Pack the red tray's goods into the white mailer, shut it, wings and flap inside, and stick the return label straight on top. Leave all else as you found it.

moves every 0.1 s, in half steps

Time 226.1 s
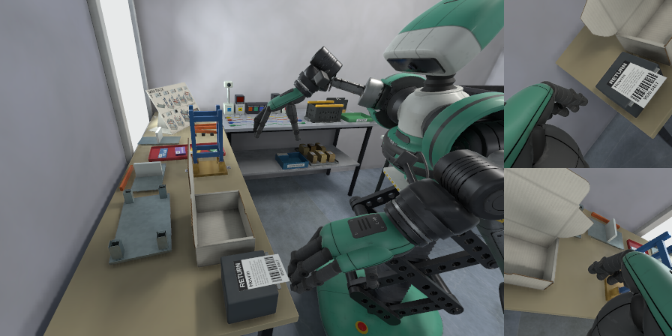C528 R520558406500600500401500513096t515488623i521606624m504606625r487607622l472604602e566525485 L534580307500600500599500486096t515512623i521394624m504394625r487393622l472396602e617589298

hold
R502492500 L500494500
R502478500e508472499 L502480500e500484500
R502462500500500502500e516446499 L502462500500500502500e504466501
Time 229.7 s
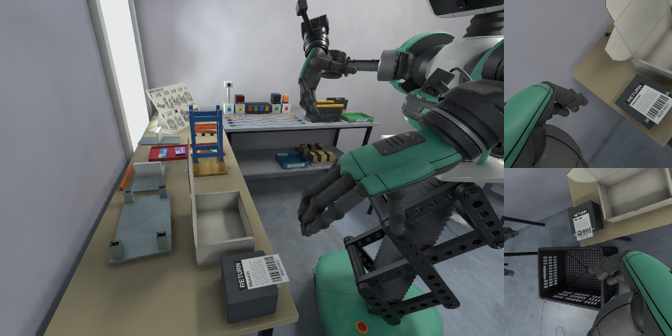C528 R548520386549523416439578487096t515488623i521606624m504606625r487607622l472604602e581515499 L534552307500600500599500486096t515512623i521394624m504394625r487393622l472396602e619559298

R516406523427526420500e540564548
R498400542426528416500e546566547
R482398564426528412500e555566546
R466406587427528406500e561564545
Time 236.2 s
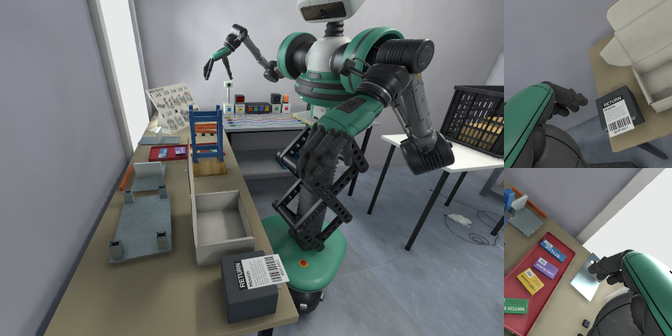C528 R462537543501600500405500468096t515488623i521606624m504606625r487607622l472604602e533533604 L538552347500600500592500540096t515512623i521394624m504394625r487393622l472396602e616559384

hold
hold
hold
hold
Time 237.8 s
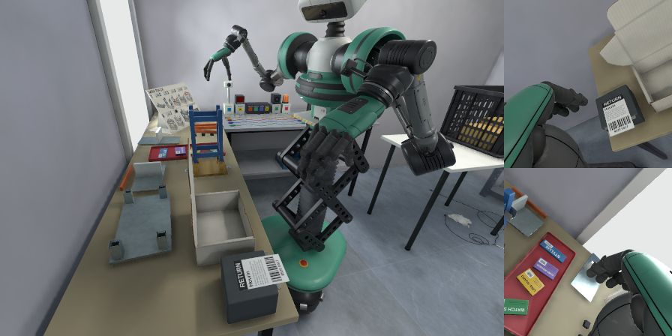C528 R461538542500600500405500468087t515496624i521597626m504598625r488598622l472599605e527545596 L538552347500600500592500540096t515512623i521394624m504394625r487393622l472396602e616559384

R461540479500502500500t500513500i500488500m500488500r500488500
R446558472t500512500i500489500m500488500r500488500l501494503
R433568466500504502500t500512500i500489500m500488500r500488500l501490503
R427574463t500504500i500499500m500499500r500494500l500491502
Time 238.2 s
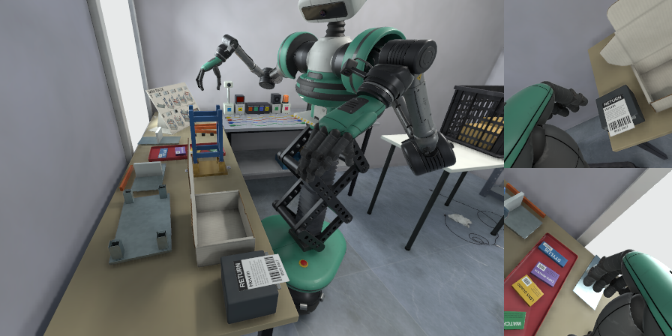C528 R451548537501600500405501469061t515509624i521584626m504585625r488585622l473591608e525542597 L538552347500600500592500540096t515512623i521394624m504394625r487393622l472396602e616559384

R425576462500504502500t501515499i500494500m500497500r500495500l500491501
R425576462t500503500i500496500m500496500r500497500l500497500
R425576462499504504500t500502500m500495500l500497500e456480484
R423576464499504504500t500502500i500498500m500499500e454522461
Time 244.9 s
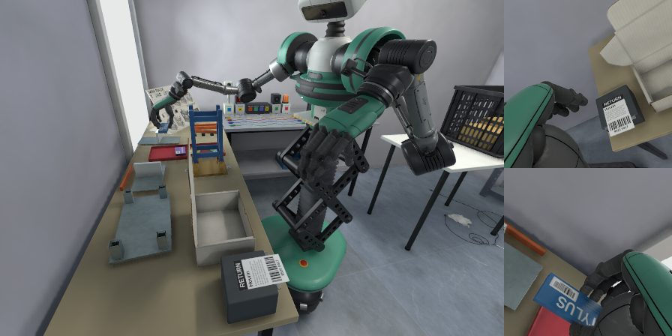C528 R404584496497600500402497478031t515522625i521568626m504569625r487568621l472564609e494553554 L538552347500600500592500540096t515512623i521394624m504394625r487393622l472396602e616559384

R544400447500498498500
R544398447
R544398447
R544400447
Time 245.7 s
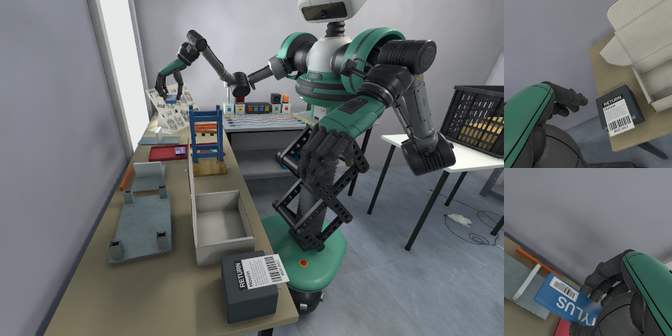C528 R426546473497600500403497476031t515522625i521568626m504569625r487568621l472564609e486544543 L538552347500600500592500540096t515512623i521394624m504394625r487393622l472396602e616559384

R595468448500494498500
R601478447500494498500
R605484446500492500500
R603484447500492500500
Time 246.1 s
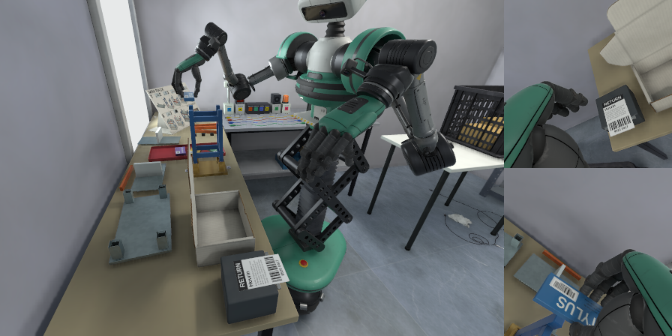C528 R446542462497600499404497472031t515522625i521568626m504569625r487568621l472564609e487546536 L538552347500600500592500540096t515512623i521394624m504394625r487393622l472396602e616559384

R594488454500494498500
R580490462500494498500e502498464
R556492471e497488481
R536494482e491482494
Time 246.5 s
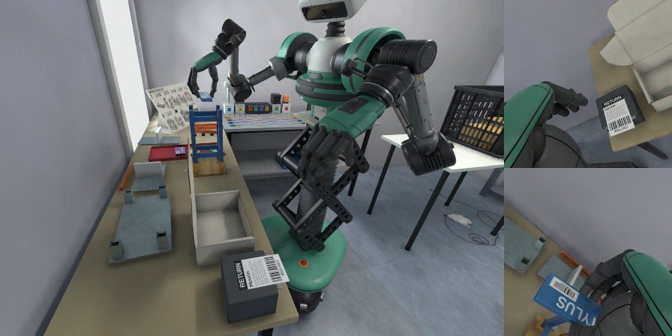C528 R460540454497600500405497469031t515522625i521568626m504569625r487568621l472564609e487546529 L538552347500600500592500540096t515512623i521394624m504394625r487393622l472396602e616559384

R516496493e491486503
R506500499
hold
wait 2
B501503496
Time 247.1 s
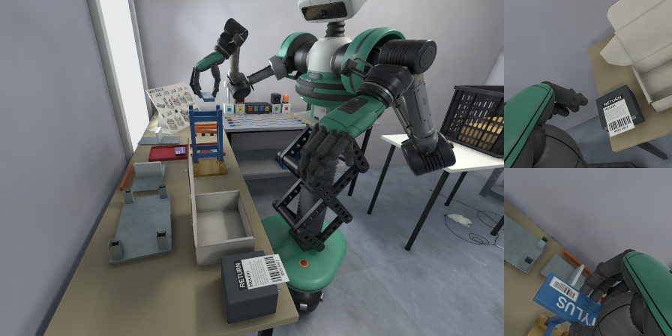C528 R462540454498600500405498469031t515522625i521568626m504569625r487568621l472564609e486544530 L538552347500600500592500540096t515512623i521394624m504394625r487393622l472396602e616559384

Rt499515496r500499500 B504513485
B509528468
R499500492 B515542452
B519552441
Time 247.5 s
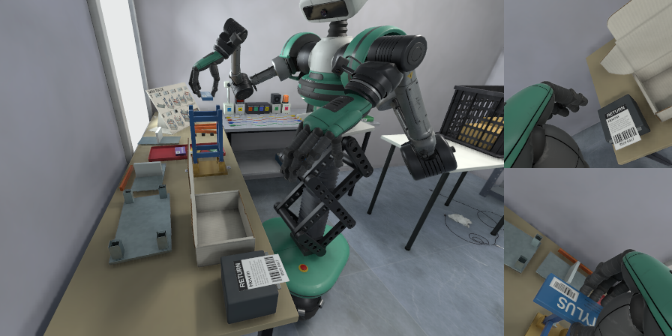C528 R460539455498600499403498476031t514522624i521568626m504569626r487569622l472564609e490544527 L528551342500600499594501533096t515512623i521394624m504394625r487393622l472396602e608559371

B522557434
B522559432
B521555435
B518548443
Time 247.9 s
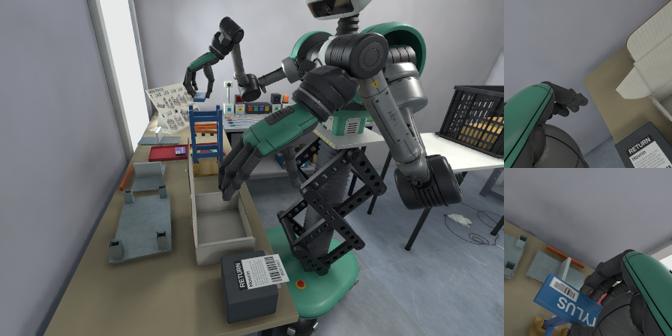C528 R456540451498600500400498494031t514522624i521568626m504569626r487569622l472564609e499544518 L502553328500600500599500515096t515512623i521394624m504394625r487393622l472396602e587559344

B514537456
B508524472
hold
Rt501515496m500495498r501498500
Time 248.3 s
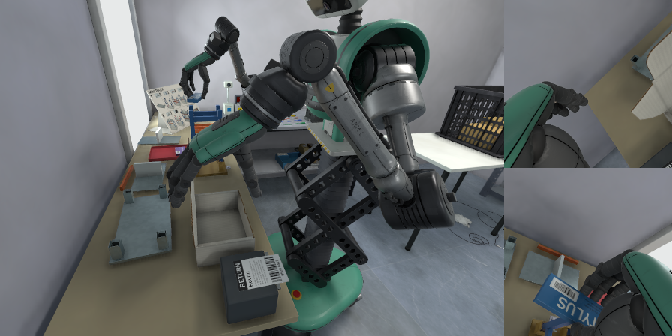C528 R453540450498600501400498503031t514522624i521568626m504569626r487569622l472564609e503544514 L488553323500600501600500506096t515512623i521394624m504394625r487393622l472396602e574559332

hold
hold
hold
hold
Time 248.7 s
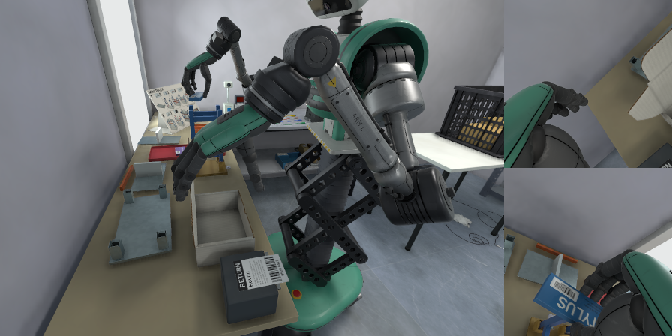C528 R454540452498600500400498503031t514522624i521568626m504569625r488569622l472564609e503544514 L489552325500600500600500506096t515512623i521394624m504394625r487393622l472396602e575559333

hold
hold
hold
hold
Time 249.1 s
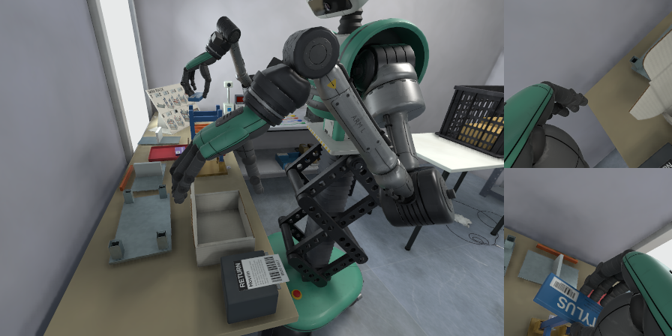C528 R454540451498600500400498503031t514522624i521568626m504569625r488569622l472564609e503544514 L489552324500600500600500506096t515512623i521394624m504394625r487393622l472396602e574559332

R506502491500498500500
R514506480500494500500e497494504
R528514466500488500500t502515497r500497499e494484509
R539520454500486500500e492476513
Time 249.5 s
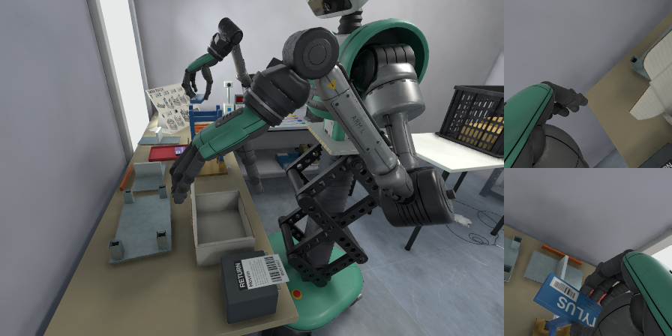C528 R457541447498600500400498499031t514522624i521568626m504569625r488569622l472564609e502543514 L489552324500600500600500506096t515512623i521394624m504394625r487393622l472396602e574559332

R548530437500482500500e489472506
R550540426500482500500e487470496
R547554419500484500500e490490476
R541560416498488500500e495512459
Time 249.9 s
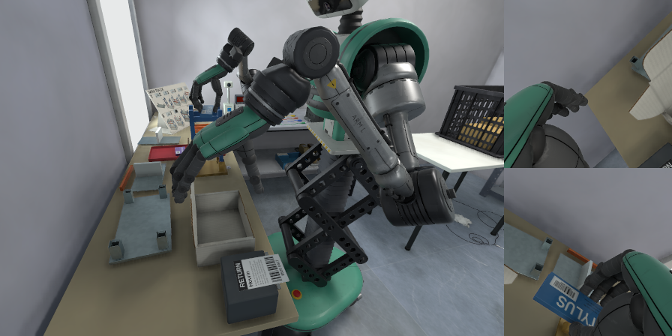C528 R465548435497600500401498488031t515522624i521568626m504568625r488568622l472564609e500538513 L489552324500600500600500506096t515512623i521394624m504394625r487393622l472396602e575559332

R535568417498492498500e501526447
R531570418e504522444
R529572420500496500500e499504449
R529572420e499502447
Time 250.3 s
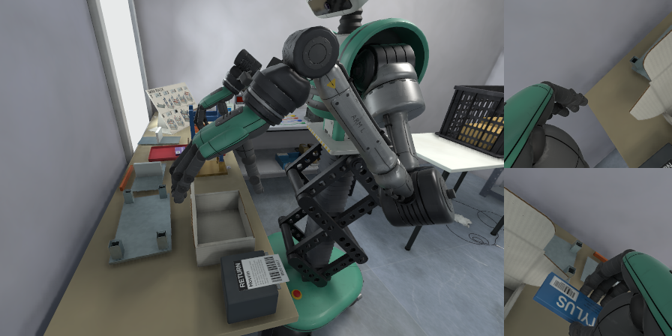C528 R472563416498600500401498483031t515522624i521568626m504568625r488568622l472564609e500541502 L489552324500600500600500506096t515512623i521394624m504394625r487393622l472396602e574559332

R529572420500496502500t499515497m501496499r500499500e504512442
R529572418498496500500e514522435
R529574418498496500500e518524434
R529572418498496500500e520518433
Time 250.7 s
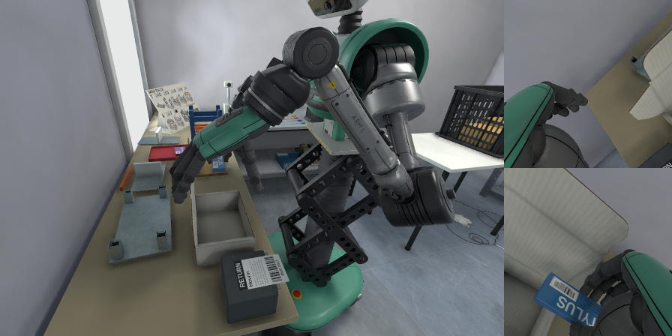C528 R477578399498600500402498481031t515522624i521568626m504569625r488568622l472564609e502544490 L489552324500600500600500506096t515512623i521394624m504394625r487393622l472396602e574559332

R529572420500496502500e514500431
R526572421500496502500e518498432
R521572429e526506436
R518574436498498500500e537524444
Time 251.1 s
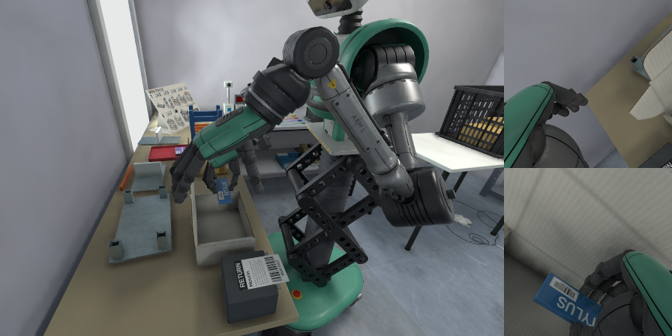C528 R483593383498600500402498478031t514522624i521568626m505569625r488568622l472564609e506545475 L489552324500600500600500506096t515512623i521394624m504394625r487393622l472396602e574559332

R507572452498498500500e538528456
R500572467e532524467
R493566484
R491564494
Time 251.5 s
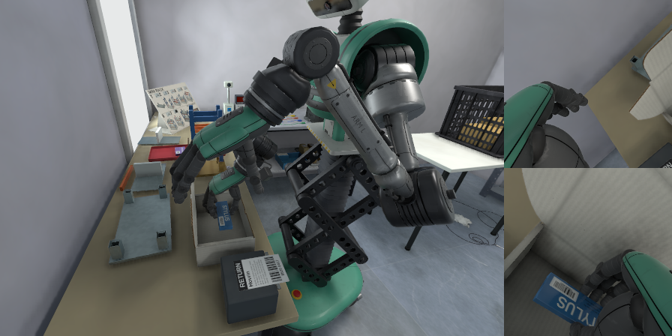C528 R483607376498600500403498477031t514522624i521568626m505569625r488568622l472564609e512550467 L489552324500600500600500506096t515512623i521394624m504394625r487393622l472396602e574559332

R492558501e523524494
R496552499e527528495
R500544500e523522494
R500538500
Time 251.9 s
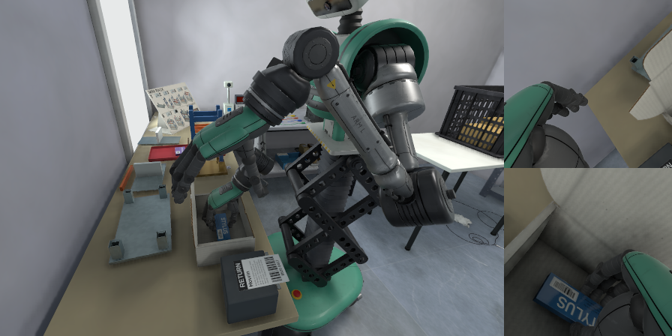C528 R482618375498600500403498477031t514522624i521568626m505569625r488568622l472564609e517555466 L489552324500600500600500506096t515512623i521394624m504394625r487393622l472396602e574559332

R500528502
R500522502
R500512500
R500512500
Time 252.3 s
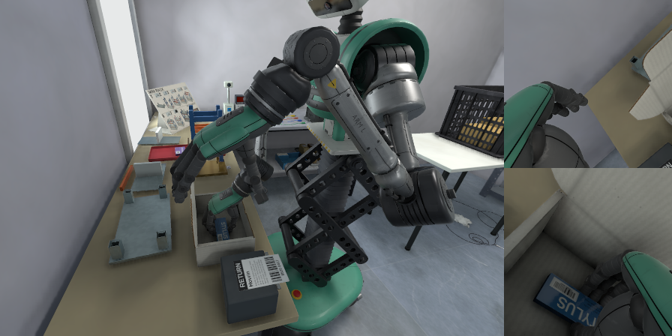C528 R482622375498600499403498477031t514522624i521568626m505569625r488568622l472564609e518555465 L489552325500600500600500506096t515512623i521394624m504394625r487393622l472396602e574559332

Rt502515497i500492498r500497499
R500512502
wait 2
R500504502t502512498i500494499m500497499r500499500
R500498502t500504500i500498500m500499500
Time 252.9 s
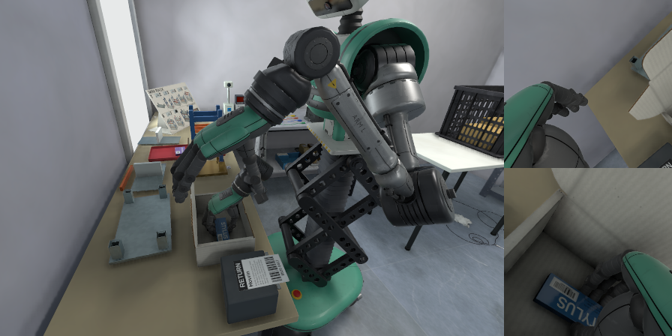C528 R482622375498600499403498477031t515522624i521568626m504568625r487568622l472564609e518555465 L489552325500600500600500506096t515512623i521394624m504394625r487393622l472396602e574559332

R500498500t500499500i500501500m500501500r500501500l500501500
R500496500t499499500i500501500m500501500r500501500l500502500
R502492500t499499500i500502500m500502500r500502500l500503500
R502484500t500498500i500502500m500503500r500503500l500503500
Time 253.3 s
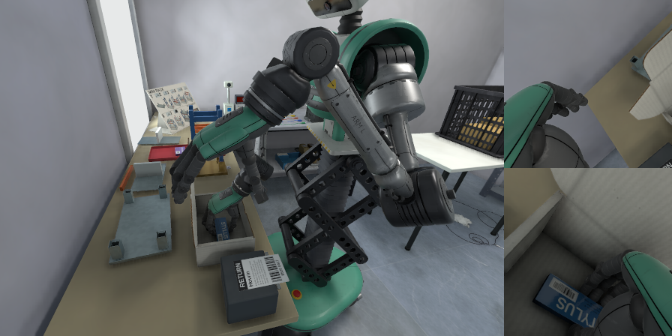C528 R482622375498600500403498477035t514520624i521570626m504570626r487570622l472566609e518556465 L489552324500600500600500506096t515512623i521394624m504394625r487393622l472396602e574559332

R500470500t500495500i500507500m500506500r500507500l500507500
R500458500i500507500m500507500r500507500l500512500
R502442502t501498500m500505500l500511500
R506430503
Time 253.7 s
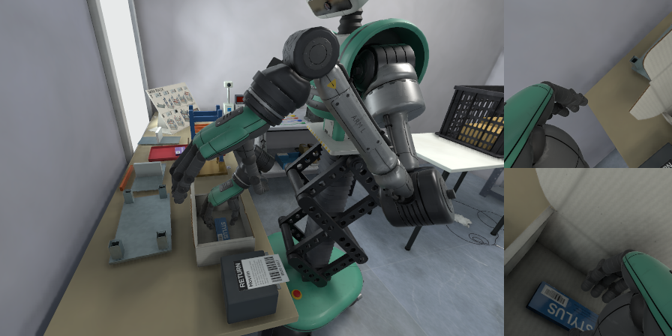C528 R482615375498600499403498477046t514516624i521576626m504577626r487576622l472576610e516554467 L489552324500600500600500506096t515512623i521394624m504394625r487393622l472396602e574559332

R508422512500498500500r500501500e472480519
R506418523t500499500i500501500m500501500r500502500l501502500
R500418543t500495500i500505500m500505500r500505500l501505500
R496420558500498498500e453468557
